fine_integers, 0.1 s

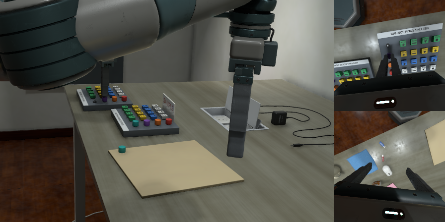R 673 -340 283, 0 0 -100, 29 96 0, 128. L 388 665 66, 0 0 -100, -23 97 0, 11. Base. Camera 491 -1001 534, 9 95 -31, 100 -7 5
67344,-34037,28313,-4534,-31076,-19,12800,38771,66493,6604,3661,-31185,0,1132,0,0,0

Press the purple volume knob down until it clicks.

67319,-34047,28327,-4534,-31078,-23,12800,38769,66479,6584,3660,-31195,-13,971,0,2,2
